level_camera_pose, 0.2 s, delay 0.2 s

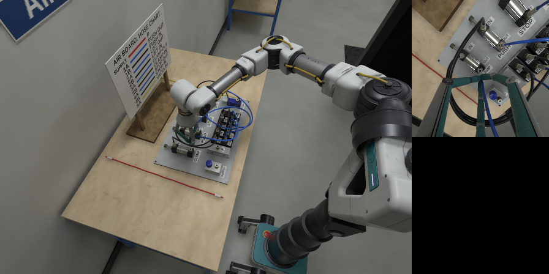R -75 860 560, 0 100 0, 99 0 -13, 2, tips 0 -5 199, 8 1 200, -8 6 201. Base. Camera 1841, 0 83 56, 100 1 0
R481715390500600500599500487002t500500500i500500500m500500500 B500500500

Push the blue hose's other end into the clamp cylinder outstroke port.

R481715390500600500599500487000t500505498i492499498m509493497
